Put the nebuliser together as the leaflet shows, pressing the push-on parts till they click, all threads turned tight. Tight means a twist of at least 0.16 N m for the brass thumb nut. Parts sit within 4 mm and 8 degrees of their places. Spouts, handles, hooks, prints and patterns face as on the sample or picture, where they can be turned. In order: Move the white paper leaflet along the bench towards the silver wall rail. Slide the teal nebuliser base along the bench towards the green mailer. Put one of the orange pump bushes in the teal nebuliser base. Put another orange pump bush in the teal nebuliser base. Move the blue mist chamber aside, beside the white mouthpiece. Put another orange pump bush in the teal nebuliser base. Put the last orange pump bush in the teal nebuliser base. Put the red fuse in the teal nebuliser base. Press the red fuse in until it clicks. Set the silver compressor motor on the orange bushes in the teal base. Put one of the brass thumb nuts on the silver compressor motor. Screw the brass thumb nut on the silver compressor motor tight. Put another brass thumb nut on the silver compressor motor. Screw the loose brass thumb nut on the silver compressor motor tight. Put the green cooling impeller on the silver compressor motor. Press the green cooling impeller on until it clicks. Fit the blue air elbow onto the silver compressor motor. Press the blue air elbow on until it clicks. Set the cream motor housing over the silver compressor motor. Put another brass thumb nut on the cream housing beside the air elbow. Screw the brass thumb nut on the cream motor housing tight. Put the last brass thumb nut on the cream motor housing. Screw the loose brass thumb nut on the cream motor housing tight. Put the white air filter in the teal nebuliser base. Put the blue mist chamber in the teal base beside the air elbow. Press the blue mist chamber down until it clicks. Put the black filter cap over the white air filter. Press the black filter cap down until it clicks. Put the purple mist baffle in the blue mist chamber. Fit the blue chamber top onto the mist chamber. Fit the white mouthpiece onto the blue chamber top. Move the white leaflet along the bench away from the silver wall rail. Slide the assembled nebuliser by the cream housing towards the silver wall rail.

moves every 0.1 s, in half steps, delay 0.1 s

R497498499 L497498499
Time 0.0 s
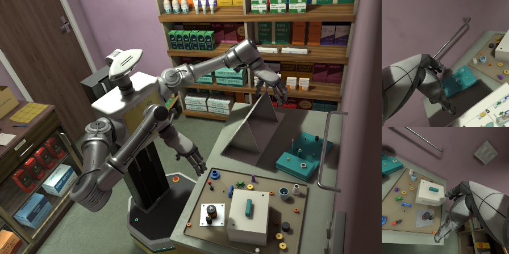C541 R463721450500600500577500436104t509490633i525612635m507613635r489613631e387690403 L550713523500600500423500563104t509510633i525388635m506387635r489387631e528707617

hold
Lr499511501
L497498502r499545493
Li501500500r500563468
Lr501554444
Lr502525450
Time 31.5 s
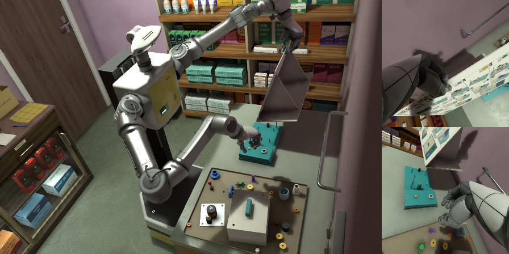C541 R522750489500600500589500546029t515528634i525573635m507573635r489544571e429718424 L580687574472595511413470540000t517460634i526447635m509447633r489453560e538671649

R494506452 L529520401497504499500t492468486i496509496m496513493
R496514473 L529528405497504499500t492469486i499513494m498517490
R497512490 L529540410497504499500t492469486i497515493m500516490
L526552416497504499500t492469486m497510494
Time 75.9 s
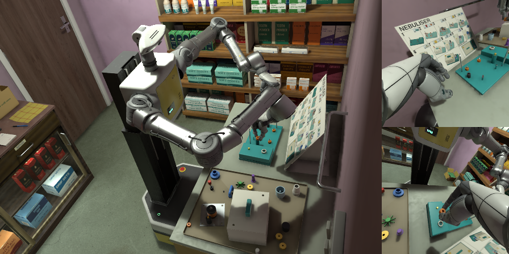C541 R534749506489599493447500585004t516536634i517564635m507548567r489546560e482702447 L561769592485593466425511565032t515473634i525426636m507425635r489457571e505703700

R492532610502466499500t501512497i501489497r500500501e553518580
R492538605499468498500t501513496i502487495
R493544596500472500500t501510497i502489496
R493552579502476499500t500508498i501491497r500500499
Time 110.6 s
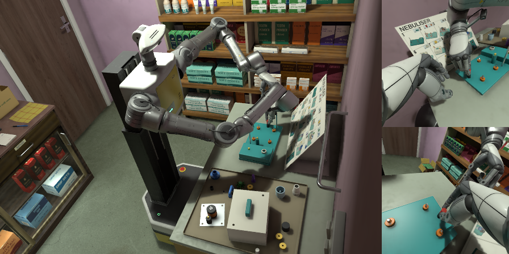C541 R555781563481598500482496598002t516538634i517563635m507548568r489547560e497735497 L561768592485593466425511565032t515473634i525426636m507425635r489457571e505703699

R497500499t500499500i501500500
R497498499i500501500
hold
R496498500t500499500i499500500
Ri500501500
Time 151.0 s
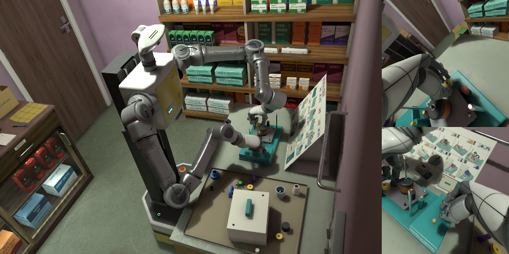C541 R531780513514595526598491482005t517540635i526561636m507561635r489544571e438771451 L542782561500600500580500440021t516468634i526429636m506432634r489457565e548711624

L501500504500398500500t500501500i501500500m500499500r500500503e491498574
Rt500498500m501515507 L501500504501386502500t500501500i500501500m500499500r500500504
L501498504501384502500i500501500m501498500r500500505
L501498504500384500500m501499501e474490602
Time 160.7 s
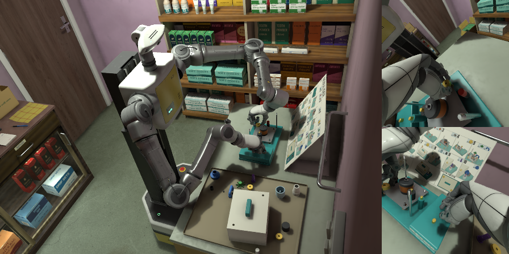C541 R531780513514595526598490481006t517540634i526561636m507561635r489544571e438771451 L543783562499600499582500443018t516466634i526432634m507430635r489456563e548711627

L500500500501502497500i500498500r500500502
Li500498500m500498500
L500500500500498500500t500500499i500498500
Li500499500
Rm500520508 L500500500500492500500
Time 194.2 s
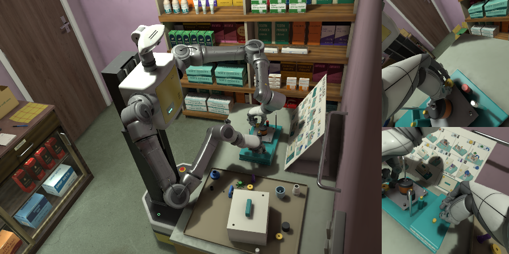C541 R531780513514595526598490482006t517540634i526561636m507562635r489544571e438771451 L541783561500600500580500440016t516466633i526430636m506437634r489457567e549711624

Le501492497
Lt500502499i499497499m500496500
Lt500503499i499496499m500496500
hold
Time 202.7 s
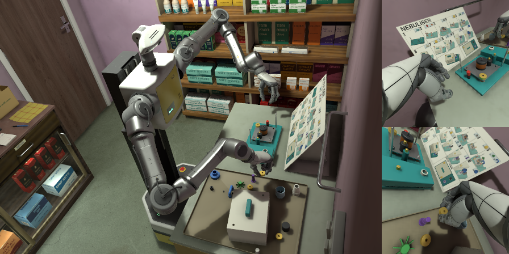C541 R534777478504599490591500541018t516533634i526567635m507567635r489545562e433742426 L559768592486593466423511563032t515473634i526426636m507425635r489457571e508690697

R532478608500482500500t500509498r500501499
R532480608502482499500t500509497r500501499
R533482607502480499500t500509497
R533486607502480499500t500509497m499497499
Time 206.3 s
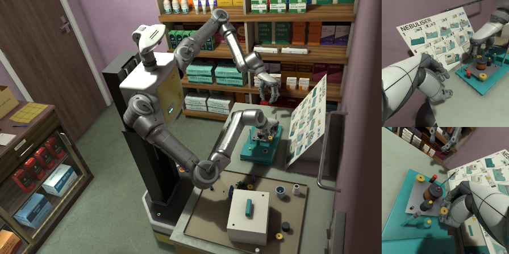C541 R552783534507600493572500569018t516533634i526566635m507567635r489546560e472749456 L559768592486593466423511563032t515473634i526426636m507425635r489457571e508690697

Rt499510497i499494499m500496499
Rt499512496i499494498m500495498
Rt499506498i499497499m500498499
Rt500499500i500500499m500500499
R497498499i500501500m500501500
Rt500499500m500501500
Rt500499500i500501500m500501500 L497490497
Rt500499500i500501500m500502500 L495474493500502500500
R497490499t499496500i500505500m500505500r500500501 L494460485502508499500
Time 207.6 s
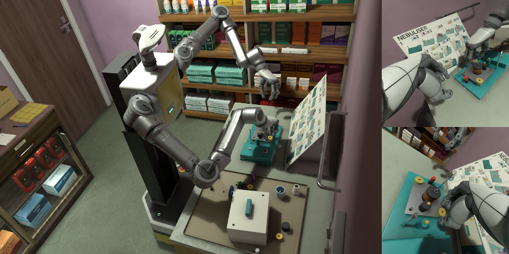C541 R552779534507600493573500569030t515528634i526573635m507573635r489544564e472747456 L559760587484594470429510570032t515473634i526426636m507425635r489457571e511684694

R483472483508518504500r500500504 L489488431510532492500e560494444
R478476476510526505500t501504500i500497500m500497500r500500503 L490496427510536492500
R474478471511532507500t501507500i500493500m500494500 L487500426509536490500
R473480467513536506500t502510500i500490500m500491500r500500501 L488506428509536490500
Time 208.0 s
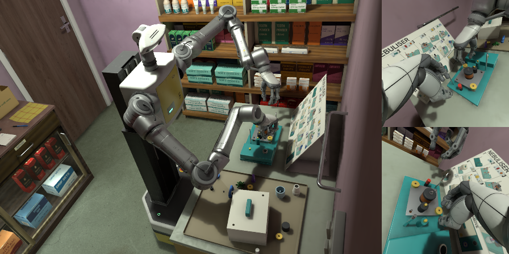C541 R550774531504600496579499562030t515527634i526573635m507574635r489543570e470747454 L557758576483596479444508582032t515473634i526426636m507425635r489457571e522683684

R471484468515536505500t501505500i500495500m500496500 L489510430509534490500
R471488468517536504500t500504499i499498499m500498499r500500499 L489514430507534489500
R471492468516538503500t500499500i500499500m500499500r500501500 L486518428507534489500
R468494467516538503500t500502500i500496500m500496500 L486522428506536487500e548506416
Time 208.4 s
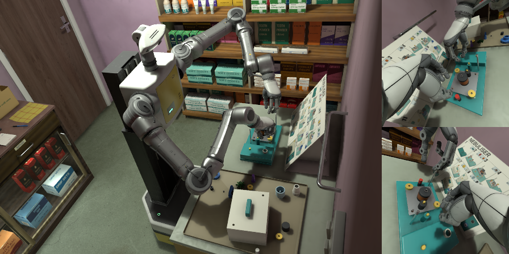C541 R544771526501600506592497540013t516536634i526565635m507566635r489543571e463752451 L556760562485598489467505594032t515473634i526426636m507425635r489457571e533684670

R468494467515536501500i500497501r500500501 L488524428506536487500e544510417
R468498467515536501500t500503500i500497500m500496500 L487528430504536488500e540516417
R469500469516536498500t500501500m500499500 L487532430504534488500e536522414
R471504473515534499500t500505499i499496499m500498499r500500498 L487538437502532489500e530526420
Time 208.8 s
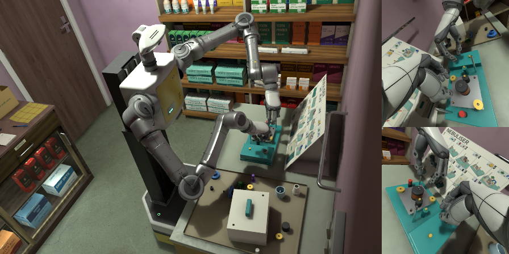C541 R538769518504598518599494511008t517538634i526562636m507562635r489544572e454759449 L554766546492600497496502600032t515473634i526426636m507425635r489457571e542686654

R474506476512530498500t500501500i500499500m500500501r500500499 L488540445502528489500e524530431
R479512482509524497500t500501500i500499500m500499500 L492540460501522491500e517528447
R485518488506516498500t500505498i500498499m500497499r500500498 L494536477500512494500
R492516495t500498501i500501500m500499500r500500501 L497526491
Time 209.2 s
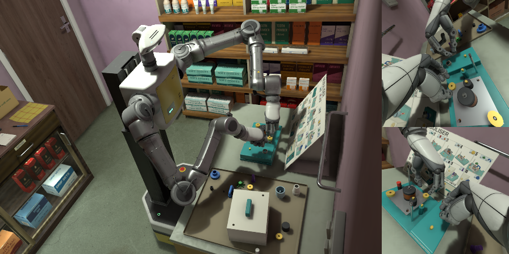C541 R533771514510596526599493489004t517541634i526560635m507561635r489543571e445766450 L552774535499600500516500599032t515473634i526426636m507425635r489457571e547691640

R497508499500502500500t500499501m500501500
R498502501m500502501 L498500501
hold
hold
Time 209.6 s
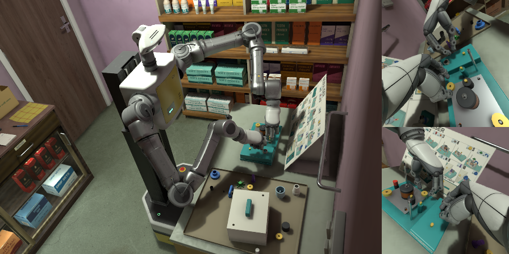C541 R532773513511596527599493485005t517540634i525560635m507561635r489543571e442768450 L552778534500600500518500598032t515473634i526426636m507425635r489457571e547693638

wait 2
R499498503 L498498501500502500500
hold
L497498499500500500500
hold
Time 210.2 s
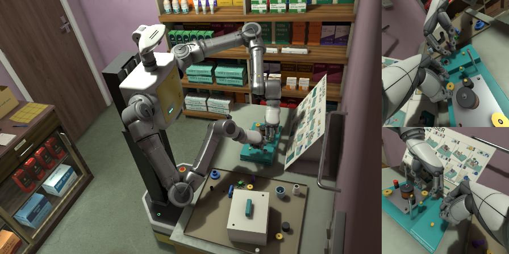C541 R532773513511596527599493485005t517540634i525560635m507561635r489543571e443768450 L552777534500600500519500598032t515473634i526426636m507425635r489457571e547693638

hold
R498506501 L497510503
R498512501 L498520507
R498516501 L498524505
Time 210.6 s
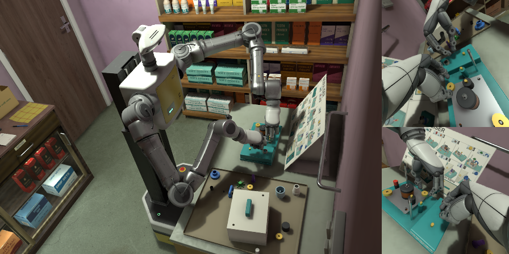C541 R532773513511596527599493485005t517540634i525560635m507561635r489543571e442768451 L552778534500600500518500598032t515473634i526426636m507425635r489457571e547694638

R500516500 L499520503
R500516500e493502498
R498514501e493502498
R496514500e492504501
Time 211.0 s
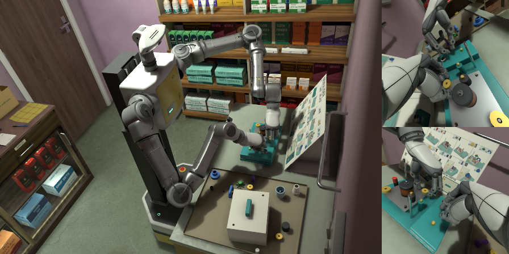C541 R533777513511596527599493485005t517540634i525560635m507561635r489543571e441769451 L552782534500600500518500598032t515473634i526426636m507425635r489457571e547697638

R498514501e493508503
R498516501e493506503
R498516501e493506503
R497520499e493506503
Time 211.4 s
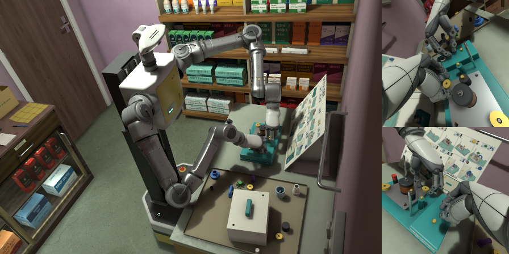C541 R533780513511596527599492485005t517540634i525560635m507561635r489543571e439770451 L552782534500600500518500598032t515473634i526426636m507425635r489457571e547696638

R497524499e491508503
Rt500499500e491508503
R497524499m500501502 L499502498
hold
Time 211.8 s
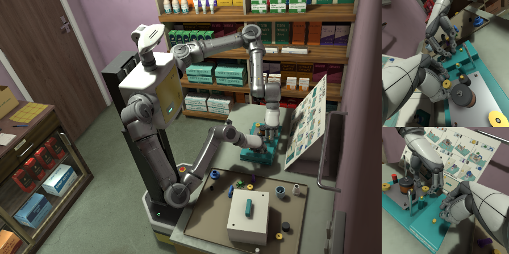C541 R533780513512596527599491485004t517541634i525560635m507561634r489543571e439771451 L552782535500600500518500598032t515473634i526426636m507425635r489457571e547697638

Rt500499501
Rt500502500i500499500m500501501
Rt500507498i499497499m500499500r500500497
Rt501511496i499495498m500496499 L501498497
R498524501t501509497r500500497
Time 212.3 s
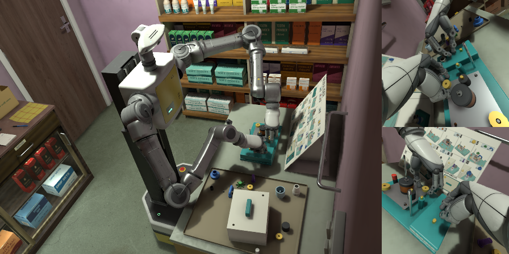C541 R533780513512596527599491485004t517541634i525560635m507561634r489543571e439771451 L552782534500600500518500598032t515473634i526426636m507425635r489457571e547697638

Rt500506498r500500497
Rt500505498r500500497
Rt500505498r500500497
Rt500505498i499496499r500501497
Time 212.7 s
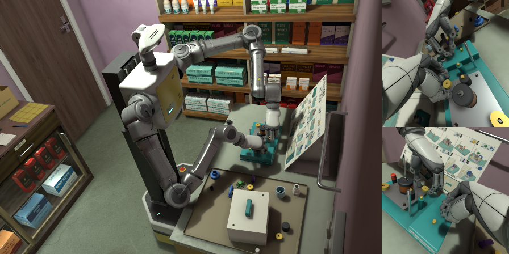C541 R533781513513596527598491485000t518548632i525558634m507558631r489544567e439771452 L552782534500600500518500598032t515473634i526426636m507425635r489457571e547697638

Rt500505499r500501497 Lt500498500i500502500m500503500
Rt500504499i499496499r500501497 Lt500495499i500503499m500502499
Rt498492503i501503501m500503504r500499508 Lt500499500i500502500m500501500
Rm500503505 L498498501500502500500t501497500i500505500m500503500
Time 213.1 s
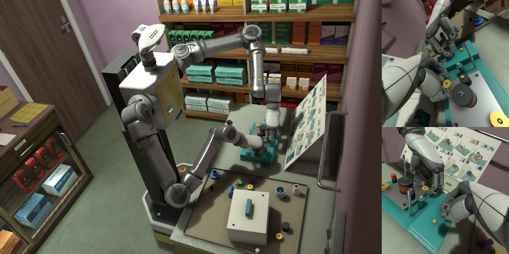C541 R533781513513596526598491485000t518548632i525559635m507558631r489545563e438771452 L552782534500600500518500598028t515471634i526427636m507427635r489457571e547697638

Rt498491502m499504505r500499506 L498498501500504500500t500497500
Rt498490502m499504505r500500502 Lt501496500i500505500m500504500
Rt498490502 L499500498500516500500t501496500m500504500
Rt498490502m500505505 L502502499502544499500t500499500i500502499m501500500e504528482
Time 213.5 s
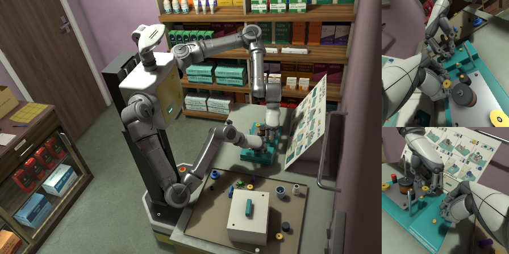C541 R533781513513596527599491485000t518545633i526561636m506559632r489543571e439771452 L552782534500600500520500598021t516468634i526431636m507430635r489457571e547696638

Rt498490503m500506506 L499500498502564499500t500496498i499504498m500501499r500500498
L497500499500580500500t500492498i499507498m500503499r500500497
Rt498490503m500507506 L497498499500594500500t500491497m499504498r500500497
Rm501508506 L499498498500604500500t500490497i499507498r500500497
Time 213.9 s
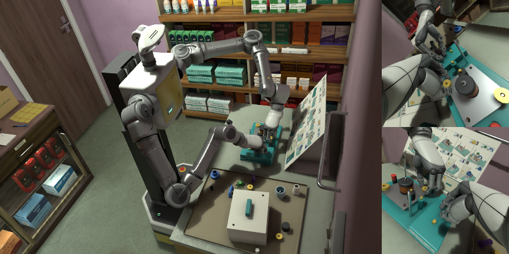C541 R533780513513596527599491485002t517542634i526561636m506558633r489543571e439771451 L552782534501600500556499583019t516466633i526432635m507431635r489456570e548703633

Rt498490502m501509506 L499498496501606502500t500490497r500500497e503530392
Rt498489502m501510506 L497498497501606502500t500489497i499508498m500504499r500500497
L497498497502606499500t500489497i499507498r500500497e492504392
Rm501511507 L497498499501578497500t500495499i500503499m500501500r500500499
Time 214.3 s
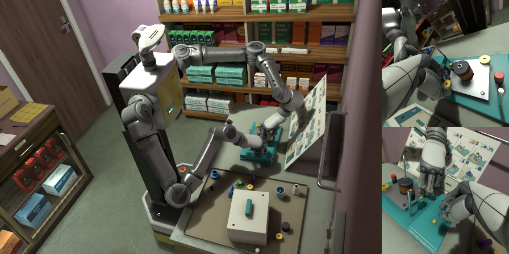C541 R533780513513596526599491485002t517541634i526561636m507558634r489543571e439771451 L553782534499600499597501523017t516467634i526433635m506433634r489456566e549710614

Rt498489502m501512507 Lt500499500i500499500m500499500r500500502
Rm500513507 L500500500502482499500t500500499m500498500
L501500502504434499500t500500499i500498500m500497500e506496551
Rm500514507 L501500504502404499500i500498500
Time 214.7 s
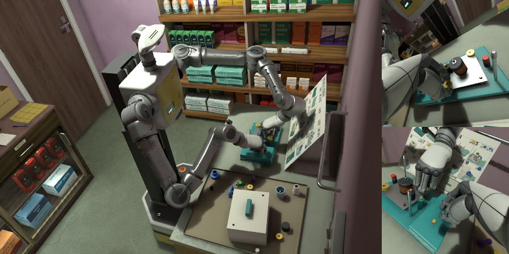C541 R533780513513596527599491485005t517539634i526561636m507558634r489543571e439771451 L552782534499600499600500490019t515469634i526433635m506433634r489457566e548710606

R496526501 L501500504502394499500t500499500i500498500e503486606
Rm501514507 L501500504500392500500
Rt499492502m501515507 L503500501499392498500e495466596
Rt499493502 L501500502497400499500
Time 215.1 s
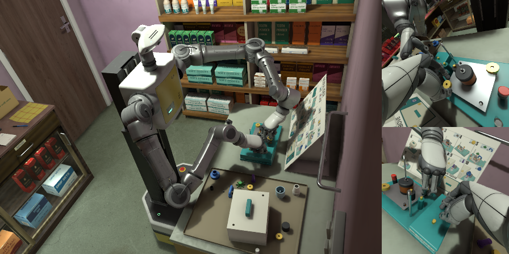C541 R533780513513596527599491485006t517538634i526561636m507559635r489543571e439771451 L552782534500600501580499560022t515469634i526430635m506430634r489456567e549707624

Rm501516507 L500498500497412499500i500498500r500500501
Rm501516507 L498500501497422499500i500501500m500498501r500500505
Rm501516507 L497496499496448500500t500497500i500504500e495474521
Rt499493502m501517507 Li499500500r500500503
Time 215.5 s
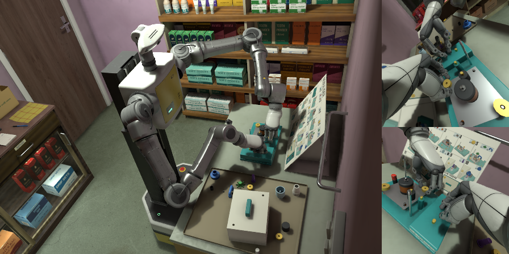C541 R533780513513596527598491485005t517539635i526561636m507559635r489543571e439770451 L552783534500600502535498594023t515469634i526429635m506430634r489456567e548699636

L497498499498498501500t500499501i500501500
L500500500500504500500t500498499i499502499m500502499r500500499
Rt499493501m501518507 L502502499500526500500t500493498i500505499m500504499r500500497e503512490
L502502499500546500500t500493498e503536484
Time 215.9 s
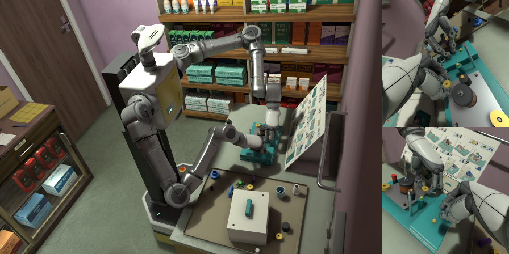C541 R533780513512596527599491485005t517540635i526561636m507560635r489543571e439771451 L552782534500600500521500598021t516467634i526431635m506429635r489457571e548697638

L499500498500538500500t500496499r500500497
Lt500495499i499505499r500500497
Rm501519507 Lt500495499r500500497
Lt500494499i499505499m500502500r500500497
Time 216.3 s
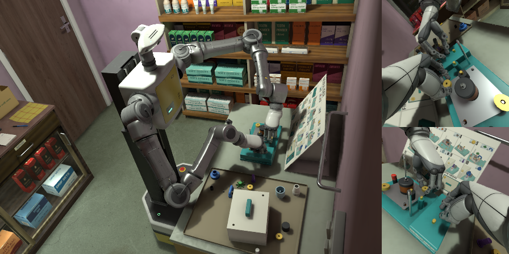C541 R533780513512596527599491485005t517539635i526561636m507560635r489543571e439771451 L552782534501600500542500591018t516466633i526431635m506431634r489456567e548702636

R500500500500500500500m501519507 Lt500493499r500499497
Rm501520507 Lt500493498r500499497
Rt500498500 Lt500492498i499506498m500503499r500499497
Rt501505499m500510503
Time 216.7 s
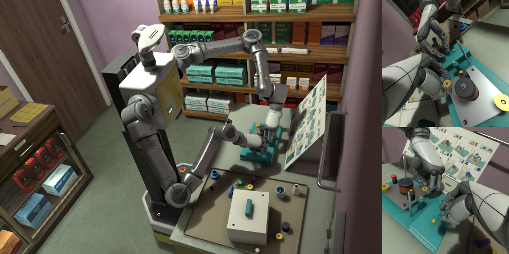C541 R533779513513596526598491485015t516534636i526561636m507568639r489543571e439770451 L552782534500600500541499591018t516466634i526432635m506432635r489456563e548701636

Rt501506499m500507502
Rm500505502 Lt500492498i499505499m500502499r500499499
R500510500m500503501 Lt500495499i500503500m500501500
R498520501m500501501 L496500501498498501500t500499500i500501500m500500501r500500501
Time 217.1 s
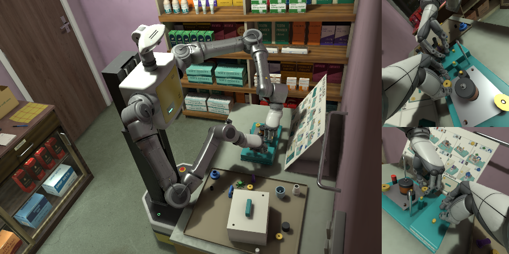C541 R533779513513596526598491485011t517539635i526561636m507570639r489543571e439771451 L553782534500600500541499591017t516466634i526432635m506433634r489455561e548701636

R498528501m500499500 Lt500501500i500499500m500499500r500501501
R496534501m499498500 L496502501
R496536501m499497500 L497502499500498500500t500501500i500499500m500499500
Rm499497501 Li500498500m500498500
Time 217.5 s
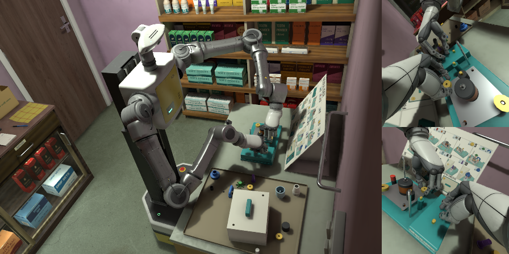C541 R533780513515595526598488485009t517539635i526561636m508568637r489543571e438771452 L552782534500600500541500591020t515468634i526431636m506432635r489455562e548701636

Rm499495501 Lt500502500i500497500m500497500
Rm499494500
R496534501m499493500 L500500500m500499500
Rm499493500 Lr500501503
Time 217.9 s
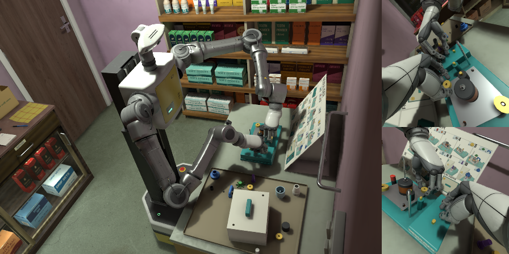C541 R533780513516595526598488485008t517540635i526561636m508566636r489543571e438771452 L552782534500600500540500592025t515470634i526429636m506429635r489455562e548702636

Rm499493500 Lr500501506
Rm498492500 L500500500t500501500m500499501r500501506
Rt500501499m498492499 Lr500500505
Li500499500r500500504
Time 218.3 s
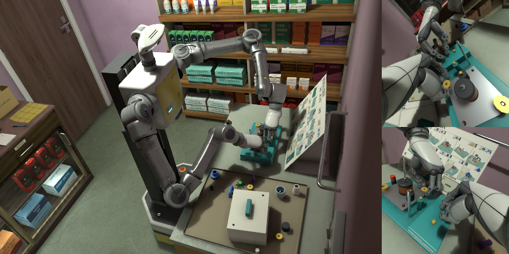C541 R533780513515595526598488485007t517539635i526561636m507564636r489543571e438771452 L552782534500600500540500592025t515470634i526428636m506429635r489457567e548702636

Rm499493500
hold
L498500501500498500500
Rt500499501 L501500502502478499500
